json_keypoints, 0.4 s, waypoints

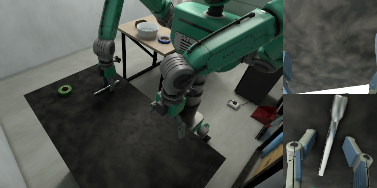R 521 -208 913, 0 0 -100, 1 100 0, 46. L 553 184 1031, -1 0 -100, 1 100 0, 116. Base. Camera 862 370 1510, -50 -50 -70, -73 68 4
{"right": {"points": [520.1, -207.5, 1033.4, 520.3, -240.7, 913.4, 520.8, -174.8, 913.3]}, "left": {"points": [553.6, 184.3, 1151.0, 553.6, 252.5, 1031.1, 552.3, 116.5, 1030.9]}, "base": [0.0, 0.0, 0.000]}

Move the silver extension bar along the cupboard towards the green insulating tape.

{"right": {"points": [513.3, -208.2, 1074.4, 513.1, -241.2, 954.4, 513.1, -175.1, 954.4]}, "left": {"points": [553.0, 184.1, 1151.1, 552.9, 252.1, 1031.1, 552.9, 116.1, 1031.1]}, "base": [0.0, -0.1, 0.000]}
